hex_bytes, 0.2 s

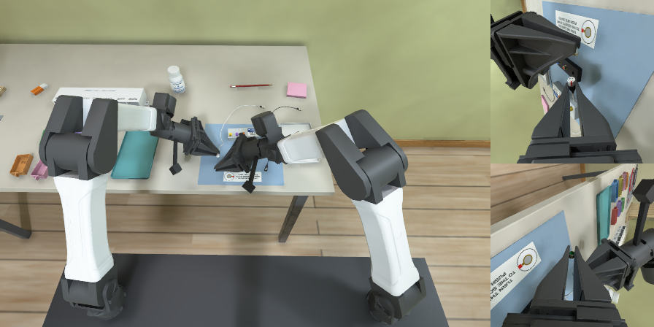R -81 639 392, -85 52 12, -48 -84 26, 7. L -93 640 448, 83 54 11, -53 84 -14, 9. Camera 691, 0 84 54, 100 0 0

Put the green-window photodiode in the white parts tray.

8237ED7F881A82E824FFF7F87FE800800800800ED2
